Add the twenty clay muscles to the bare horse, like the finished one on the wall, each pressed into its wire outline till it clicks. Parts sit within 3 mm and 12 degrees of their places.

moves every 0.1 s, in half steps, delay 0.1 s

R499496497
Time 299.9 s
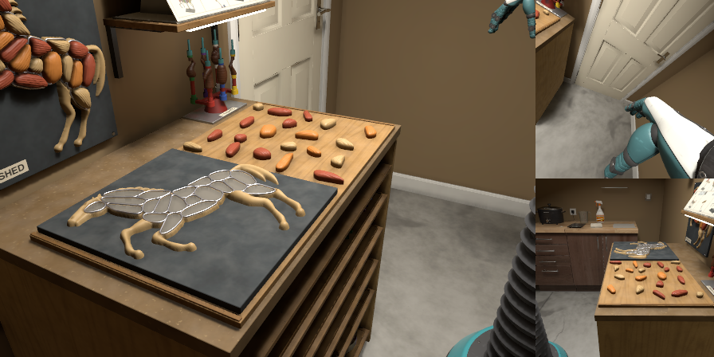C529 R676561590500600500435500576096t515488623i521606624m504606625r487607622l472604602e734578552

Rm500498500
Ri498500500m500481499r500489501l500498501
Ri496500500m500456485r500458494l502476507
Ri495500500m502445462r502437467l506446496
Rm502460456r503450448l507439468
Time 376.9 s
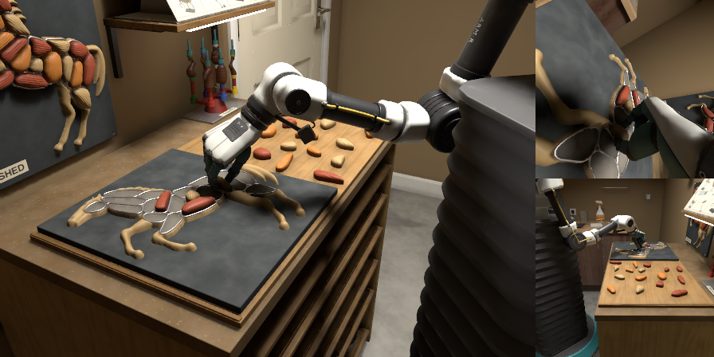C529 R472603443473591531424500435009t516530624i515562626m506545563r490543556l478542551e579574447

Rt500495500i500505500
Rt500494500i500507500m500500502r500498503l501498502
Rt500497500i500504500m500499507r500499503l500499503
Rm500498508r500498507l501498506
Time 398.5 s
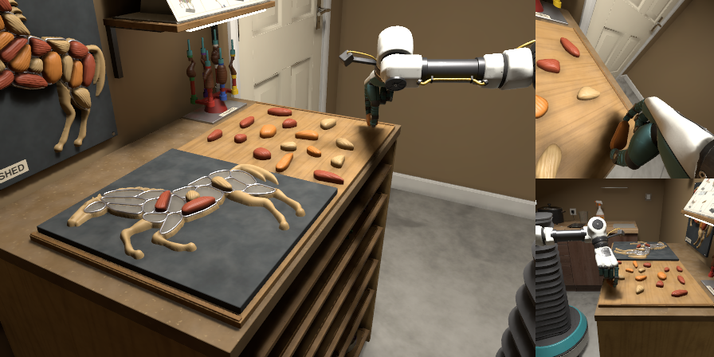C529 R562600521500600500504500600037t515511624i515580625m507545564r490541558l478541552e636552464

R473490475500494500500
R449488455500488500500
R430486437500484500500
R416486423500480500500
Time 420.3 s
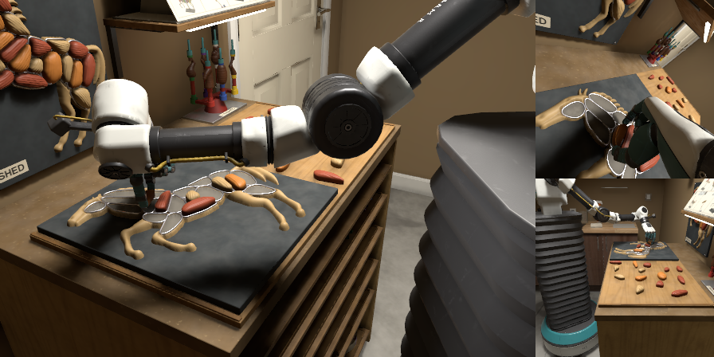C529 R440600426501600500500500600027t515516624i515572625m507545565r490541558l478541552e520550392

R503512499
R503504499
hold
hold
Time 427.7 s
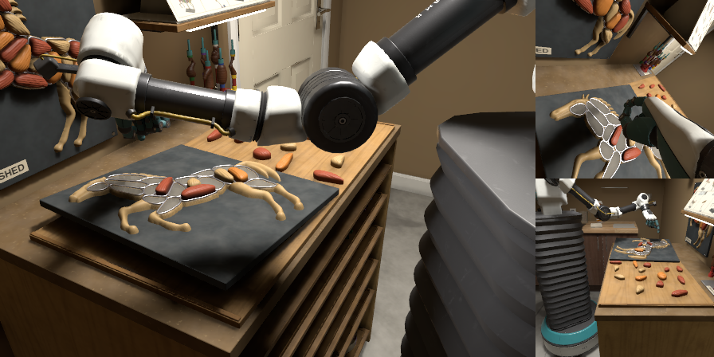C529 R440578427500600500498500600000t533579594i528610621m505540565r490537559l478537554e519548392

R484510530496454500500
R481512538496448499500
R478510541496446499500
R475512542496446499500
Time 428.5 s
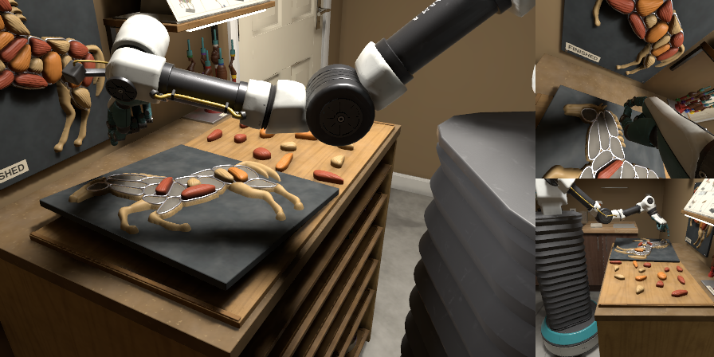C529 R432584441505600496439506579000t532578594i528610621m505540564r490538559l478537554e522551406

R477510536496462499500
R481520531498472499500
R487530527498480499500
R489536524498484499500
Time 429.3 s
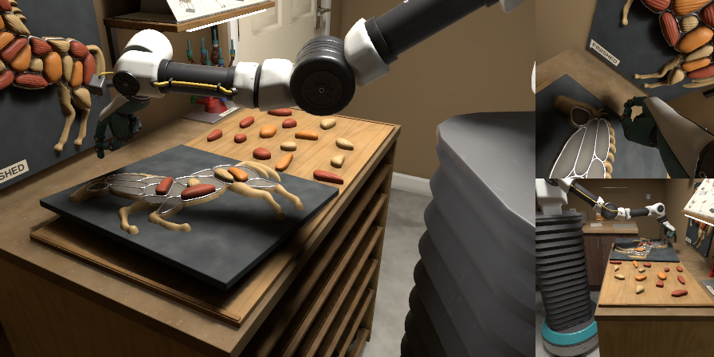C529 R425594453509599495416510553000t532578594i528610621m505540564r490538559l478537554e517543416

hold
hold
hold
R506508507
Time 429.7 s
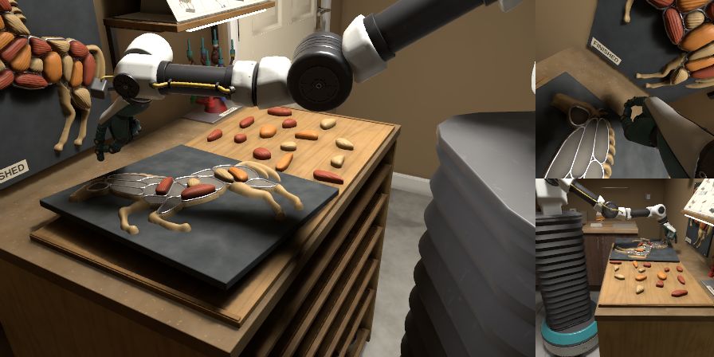C529 R424595453509599494415511552000t532578594i528610621m505540564r490538559l478537554e516542416

R509522514
R512532518
R511532515
R510532506
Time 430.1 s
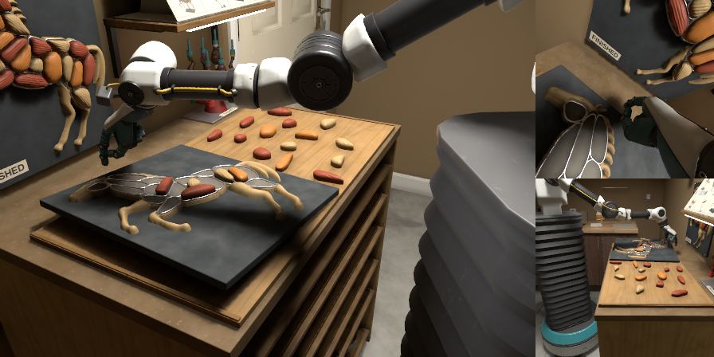C529 R425600456509599494415511552000t532578594i528610621m505540564r490538559l478537554e517542417

R511528500
R514516491
R520506486
R524498483
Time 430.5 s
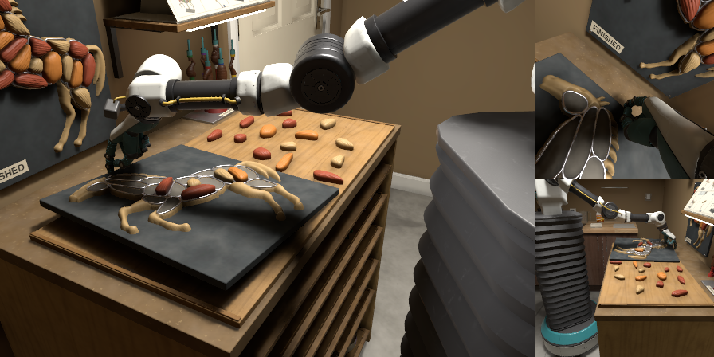C529 R427605456509599495415510552000t532578594i528610621m505540564r490538559l478537554e518543418

R524496483
R525496484
R526496482
R529496481i500494502
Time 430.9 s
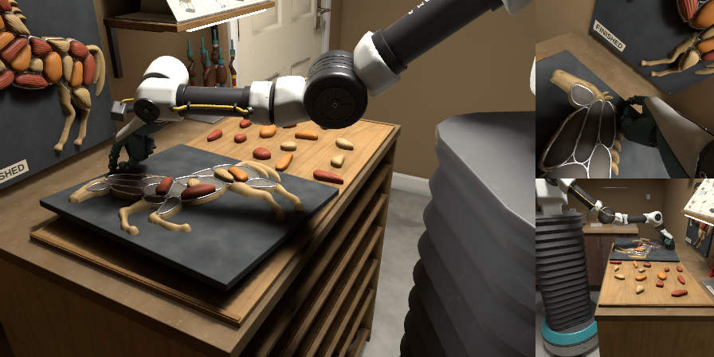C529 R430605454509599495415510552000t532578594i529619617m505540564r490538559l478537554e523549417

R530498477i500491504
R529498479500498500500i500490504
R529498479i500488505
R529498481i499487506
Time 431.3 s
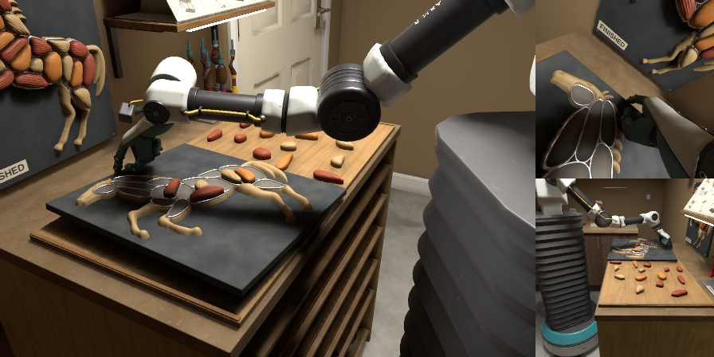C529 R435605451508600495415510552000t532578594i530619617m505540564r490538559l478537554e528554417

R529498481i499486506
R526500482i498485506
R524500483i498485506
R520500488i498485506
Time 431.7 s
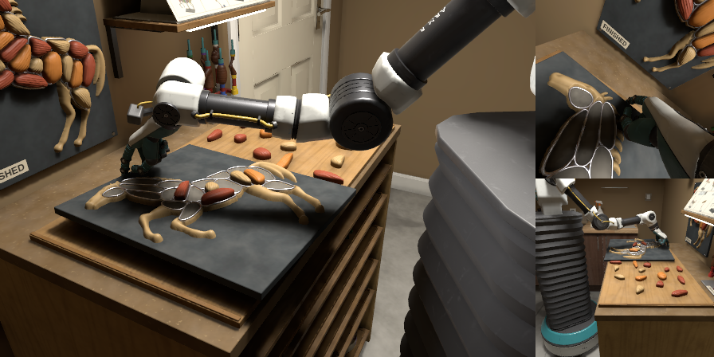C529 R438605449508600495415510552000t532578594i530616618m505540564r490538559l478537554e533558417

R514500491i498485506
Ri498484505
Ri498485504
Ri498488503
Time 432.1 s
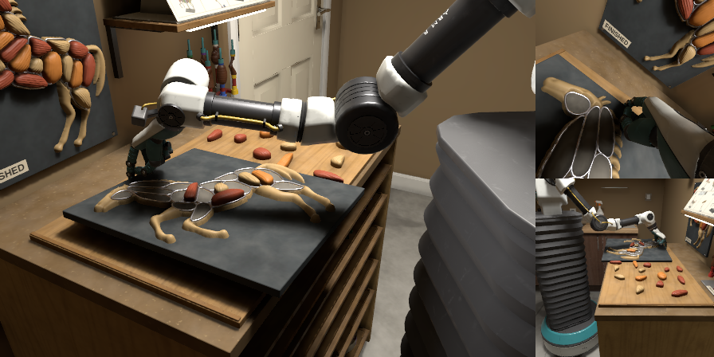C529 R440605448508600495415510551000t532578594i529606623m505540564r490538559l478537554e535560417

hold
hold
Ri499493502
hold
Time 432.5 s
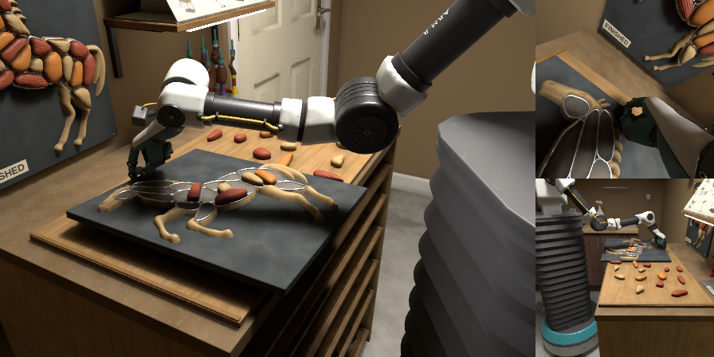C529 R440605448508600495415510551000t532578594i528602624m505540564r490538559l478537554e535560417

R501498498499500497500
R497496503497500492500i499496501
R493494506494500489500i500497501
R491492507494500489500i500499500
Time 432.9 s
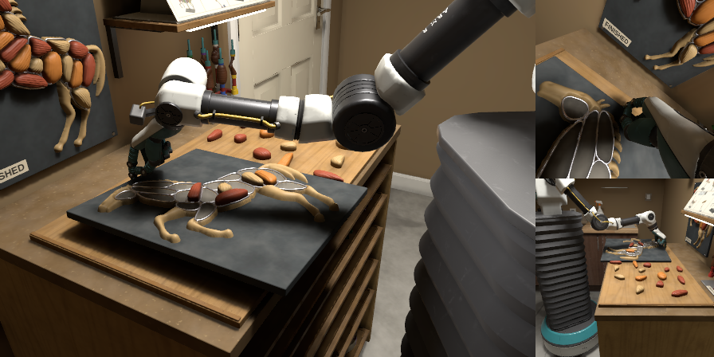C529 R440605448511599493415513551000t532578594i528601624m505540564r490538559l478537554e534559417

R493492506494500489500i500501500
R495494507491500484500i501508498
R499494508488500480500i501509497
R498494506488500480500
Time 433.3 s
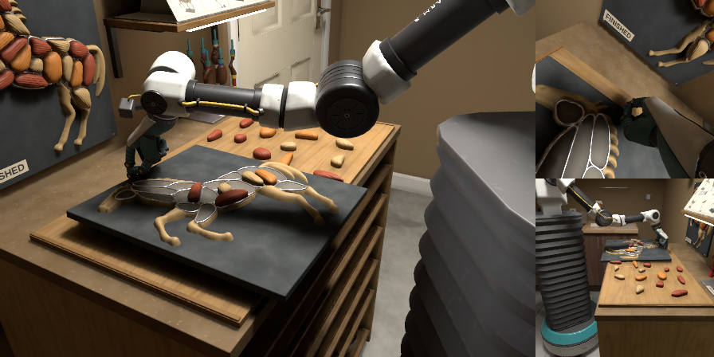C529 R439604449520597488417523550000t532578594i528605624m505540564r490538559l478537554e527553418

R500494504491500486500
R502496501495500492500
R502494501498500495500
hold
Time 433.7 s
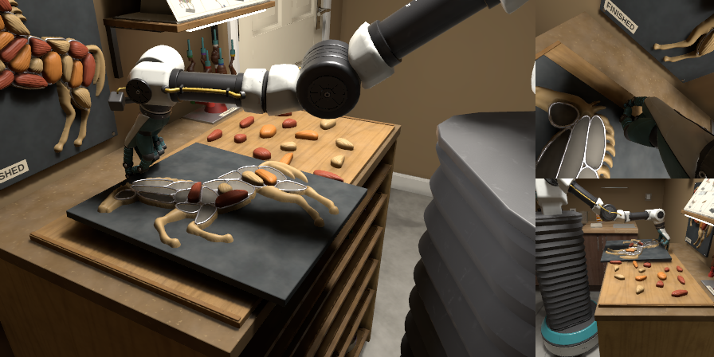C529 R439604450529594483419533549000t532578594i529609622m505540564r490538559l478537554e520546419

hold
hold
R507496503503500503500t501500501
R513494510504500506500
R518492515505500508500
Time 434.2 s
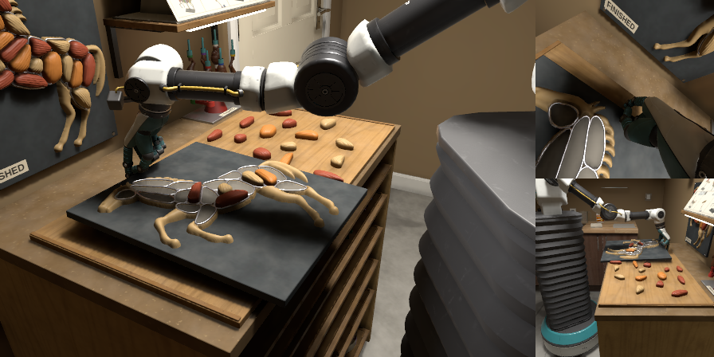C529 R439604450529594483419534549000t532578594i529609622m505540564r490538559l478537554e520545419

R517488517505500510500
R518488515505500510500
R518490515505500508500
R518492515505500508500t499500500
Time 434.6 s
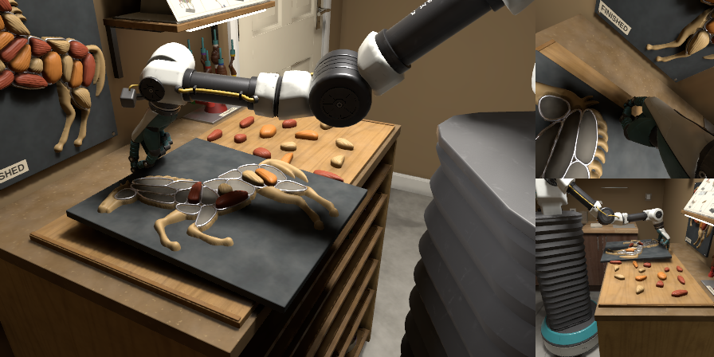C529 R441603454523596486418527550000t533578595i529609621m505540564r490538559l478537554e526551422

R519494516505500508500
R519494516505500508500
R521494512504500506500
R521492508504500506500
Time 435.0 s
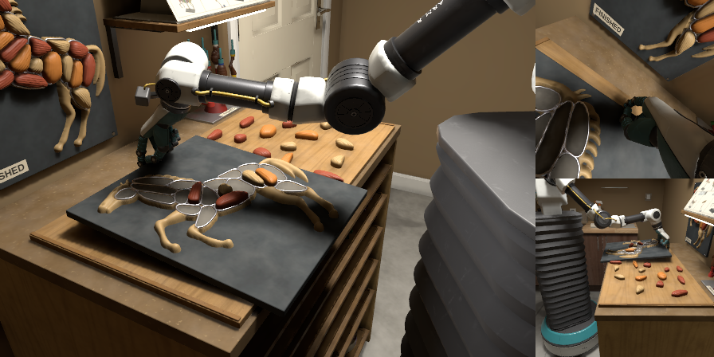C529 R444602457518598489416521550000t532578595i529609621m505540564r490538559l478537554e532555424

R522494504
R522494498501500503500
R521494491
R523496485
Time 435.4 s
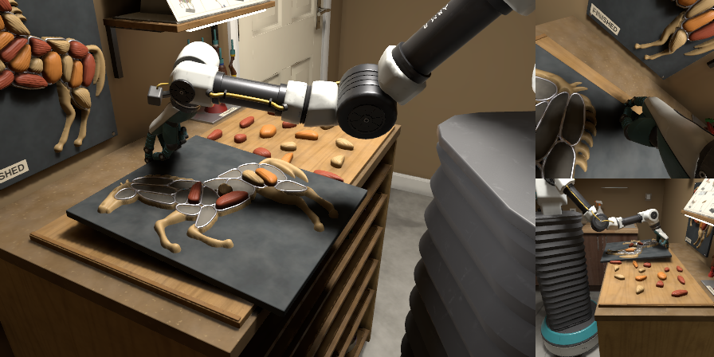C529 R448602459515598491416518551000t532578595i529609621m505540564r490538559l478537554e537558427

R524496483
R528498483
R531498480i501495502
R532498478i502493503
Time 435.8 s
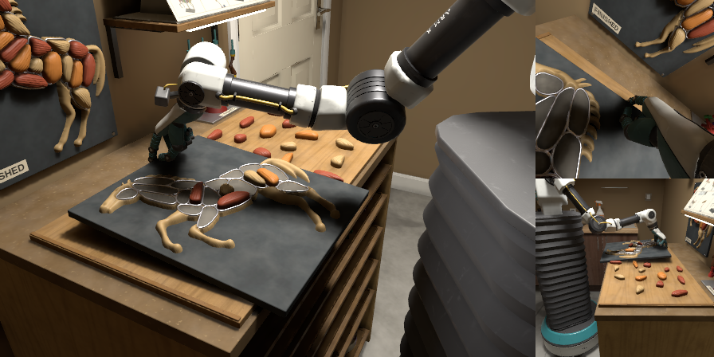C529 R451602457515598491416518551000t532578595i528617618m505540564r490538559l478537554e542560427

R529498479i501489505
R529496479
R532498478i500483508
R534498479i500477509
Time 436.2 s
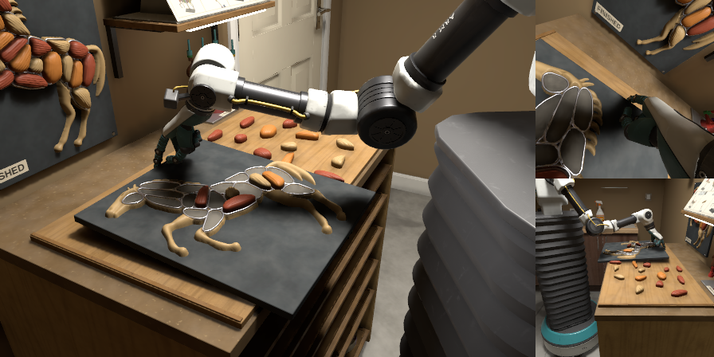C529 R455602455515598491416517552000t532578595i530624615m505540564r490538559l478537554e547563427

R534498479i499475510
R535498477i498473510
R535500477i498475509
R534500479i498474510
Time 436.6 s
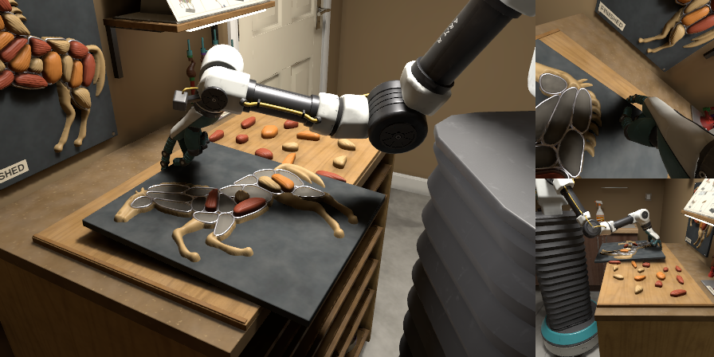C529 R460602452515598491416517551000t532578595i531621616m505540564r490538559l478537554e551565427

R534500479i497472510
R533500481i497472509
R530504484
R525504486i497474507
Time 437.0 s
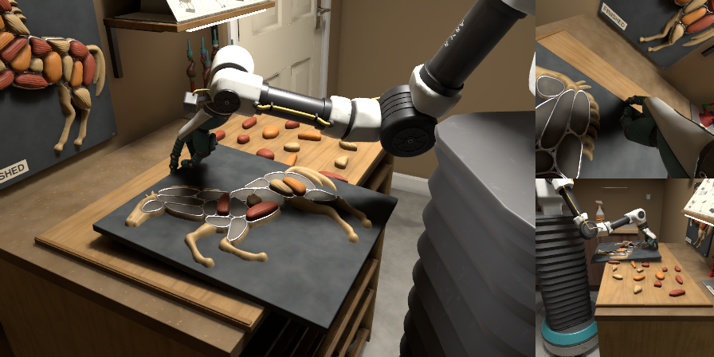C529 R464602449514599491416517551000t532578595i531616619m505540564r490538559l478537554e556567427

Ri496474507
R514502491i496474507
Ri496474507
R511504494i496474506
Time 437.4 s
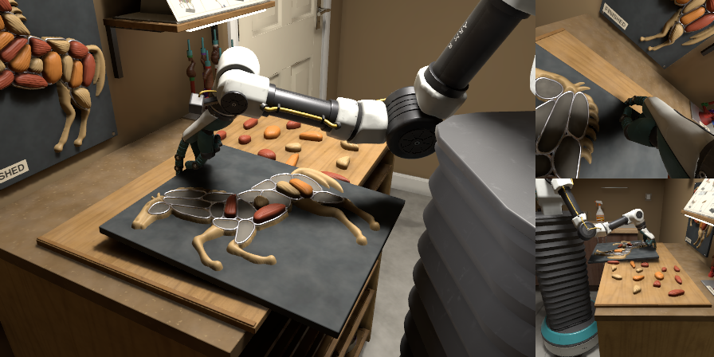C529 R466602448514599491416516551000t532578595i530612620m505540564r490538559l478537554e558568427

hold
hold
hold
R514500492i497480504
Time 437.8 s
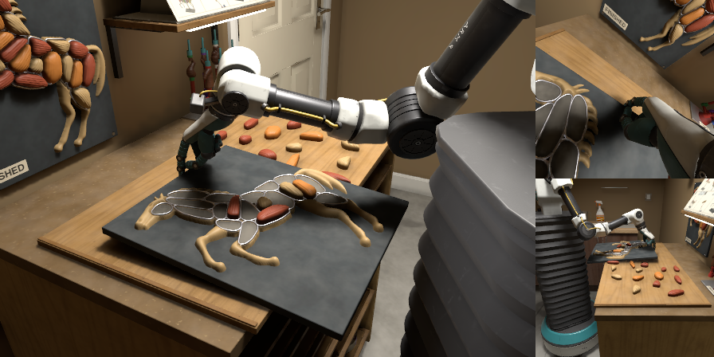C529 R466602448513599491416516551000t532578595i529607622m505540564r490538559l478537554e558568427

R517496489498498495500
R520494488i498482503
R522492487498500495500i499483503
R525492486498500495500
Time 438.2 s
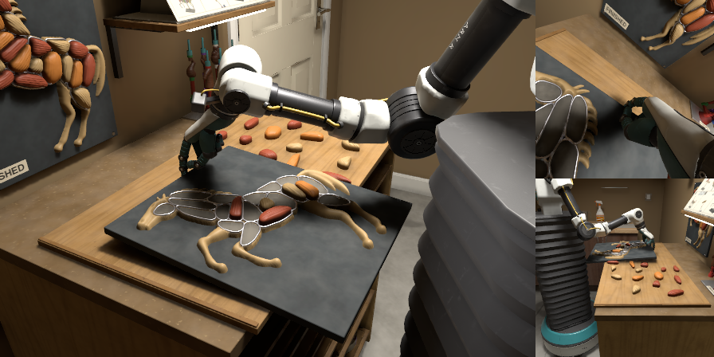C529 R467601447515599491416517551000t532578595i527606623m505540564r490538559l478537554e559568428

R525492484i499483504
R526492482i499482504
R526490482
R524492483498498499500i499483504
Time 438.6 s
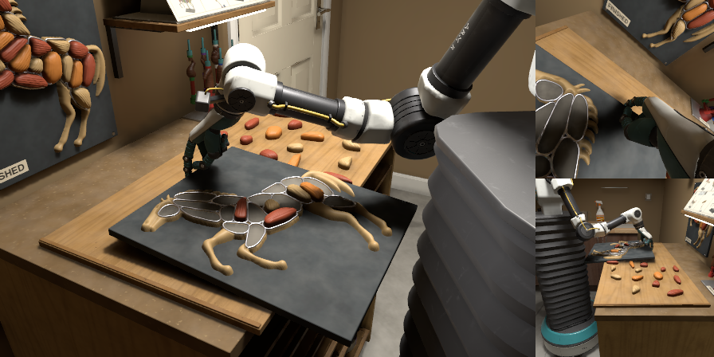C529 R470601446517598490416519551000t532578595i528608622m505540564r490538559l478537554e561568428

R518492486
R513494490i499486503
R510494491i500486503
Ri500486503
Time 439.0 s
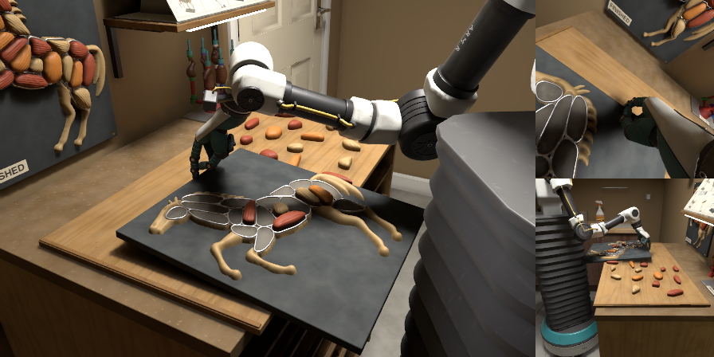C529 R473600444517598489416520551000t532578595i528607623m505540564r490538559l478537554e563569428

Ri500487503
hold
Ri501488503
Ri501489502
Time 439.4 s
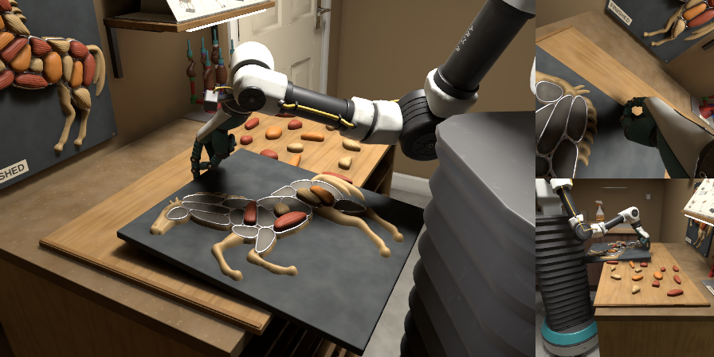C529 R474600444517598489416520551000t532578595i528607622m505540564r490538559l478537554e564569428

hold
R504496495i501490502
R504498495
R501504496
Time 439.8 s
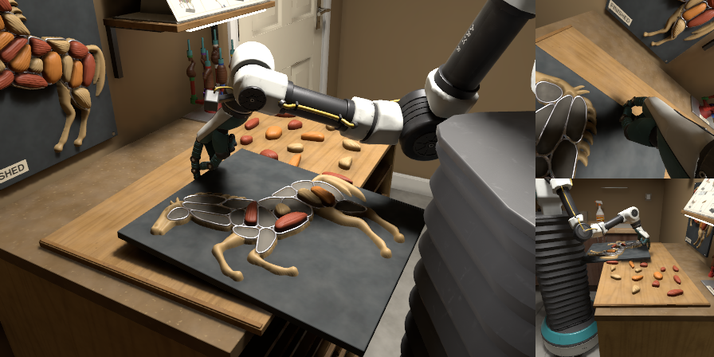C529 R474600444517598489416520551000t532578595i529606622m505540564r490538559l478537554e564569428

R499508497i500492502
R496510500
R493510502
R490508503499500497500i500495501
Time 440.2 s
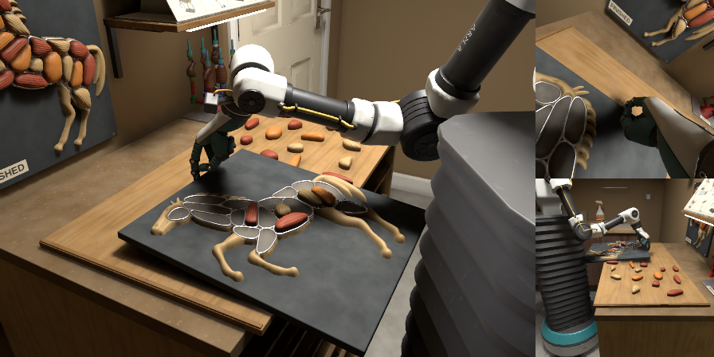C529 R473601444517598489416520551000t532578595i529603623m505540564r490538559l478537554e563569428

R490504505
R492500503
R495498502i500505499
Ri500508498
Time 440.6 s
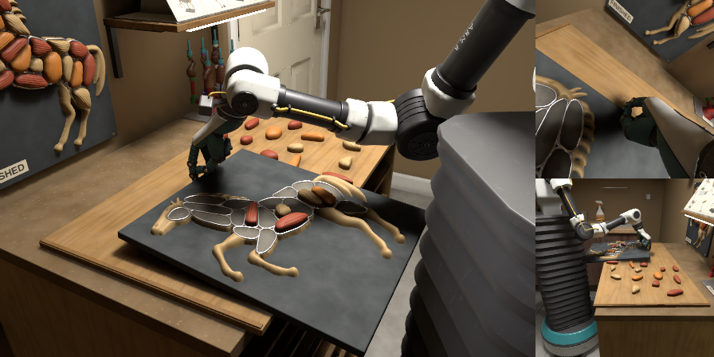C529 R471602445518598489416521550000t532578595i529599624m505540564r490538559l478537554e561569427

Ri500508498
Ri500506498
hold
R501494498
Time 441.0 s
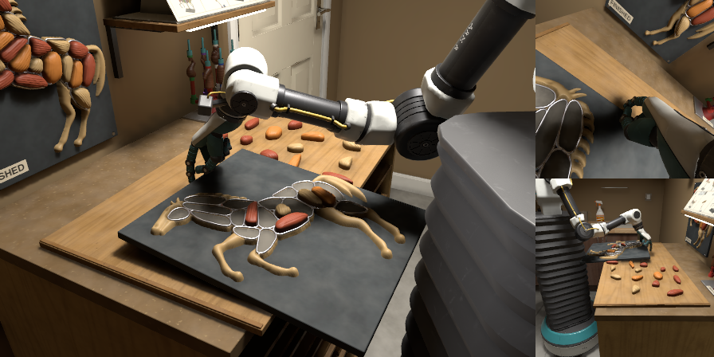C529 R471602445518598489416521550000t532578595i529609621m505540564r490538559l478537554e561568427

R501482498501500503500
R498464499503500503500
R498450499504500506500
R499444497506500507500
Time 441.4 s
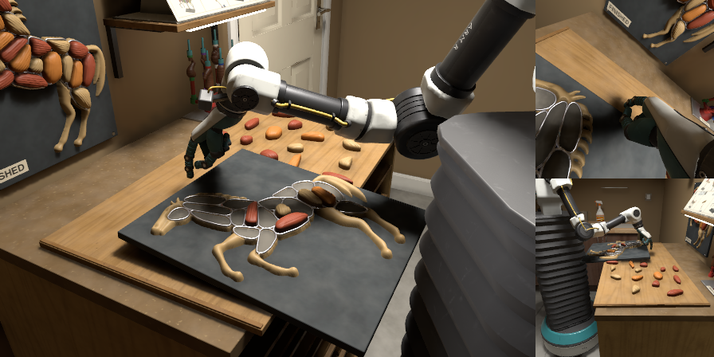C529 R471599445516598490416519551000t532578595i529610621m505540564r490538559l478537554e561568428

R508452486508500512500
R518466470512498520500
R529478453514498525500
R534482447517498528500
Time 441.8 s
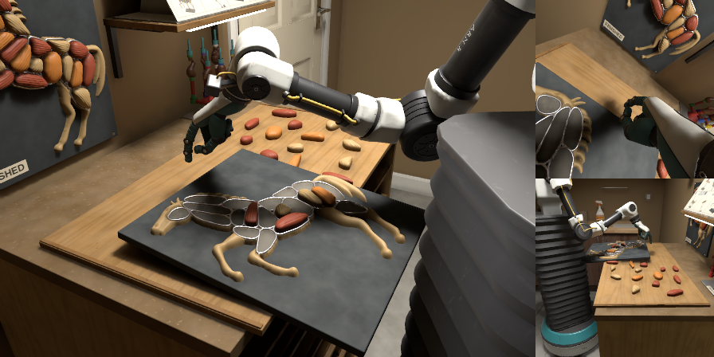C529 R472591443507600496414508551000t532578595i529610621m505540564r490538559l478537554e563569428

R529486453515500523500
R521490467511500517500
R511494483505500508500
hold
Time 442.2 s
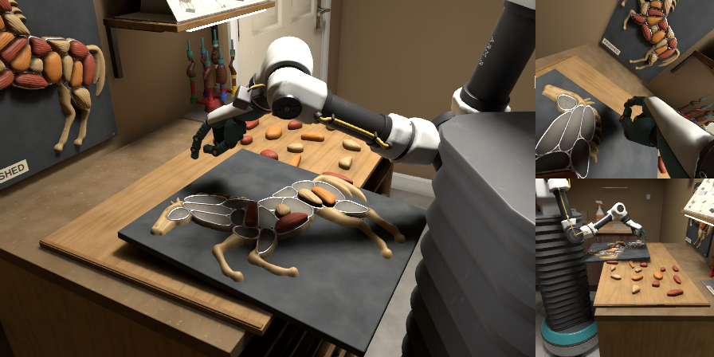C529 R477589435493600504414491551000t532578595i529610621m505540564r490538559l478537554e574574417

hold
hold
hold
hold
hold
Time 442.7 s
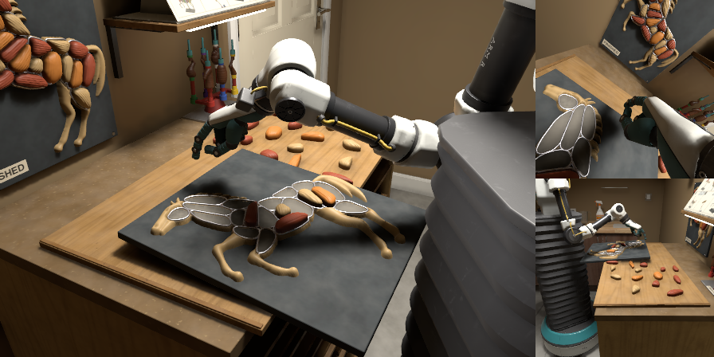C529 R477589435492600505414491551000t532578595i529610621m505540564r490538559l478537554e575575415

R499498497
hold
hold
R499496497
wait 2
Rt501498502i500501500
Rt501484516i498506497m500501511r500499503l500500501
Rt496445532i496513492m500518537r499504528l501497511
